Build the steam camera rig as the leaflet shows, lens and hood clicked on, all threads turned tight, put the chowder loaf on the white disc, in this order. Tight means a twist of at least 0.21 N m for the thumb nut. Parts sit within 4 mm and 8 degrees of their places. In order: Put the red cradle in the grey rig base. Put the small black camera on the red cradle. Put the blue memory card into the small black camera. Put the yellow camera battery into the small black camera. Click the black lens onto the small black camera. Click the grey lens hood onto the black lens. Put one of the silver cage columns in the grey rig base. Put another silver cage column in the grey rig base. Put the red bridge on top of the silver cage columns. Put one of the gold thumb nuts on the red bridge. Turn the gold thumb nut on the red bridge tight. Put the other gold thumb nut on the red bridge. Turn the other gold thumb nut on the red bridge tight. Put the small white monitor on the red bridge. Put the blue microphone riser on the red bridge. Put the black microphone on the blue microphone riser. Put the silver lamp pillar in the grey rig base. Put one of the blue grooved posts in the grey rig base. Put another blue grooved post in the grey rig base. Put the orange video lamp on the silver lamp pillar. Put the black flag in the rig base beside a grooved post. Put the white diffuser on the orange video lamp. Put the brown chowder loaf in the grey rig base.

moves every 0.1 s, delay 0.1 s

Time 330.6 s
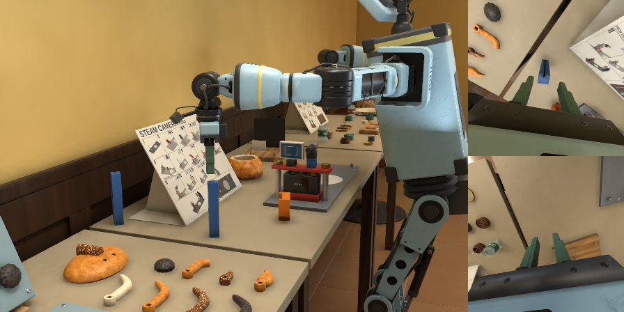C513 R598590834500600500462500408028e673538847 L485593591500600500492500600048e562540585

L500500500500500500500
hold
L500501500
L501504500500499500500
L502508499500497500500
L503514498500496500500
L503519497500495501500
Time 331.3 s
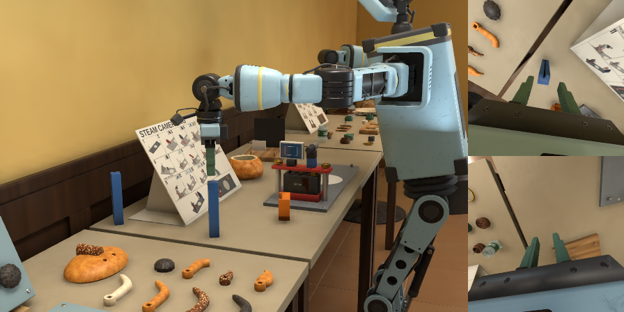C513 R598590834500600500462500408028e673538847 L485596591500600500489500599048e562541585

L502520498e503501497
L501520500
L500519501500499500500
L500518500
L500515500
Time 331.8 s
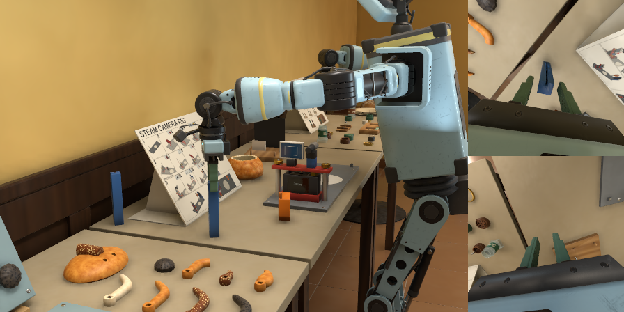C513 R598590834500600500462500408028e673538847 L486607591500600499485501599048e562543585

L501511500
L500506500
hold
hold
L500499499500500500460
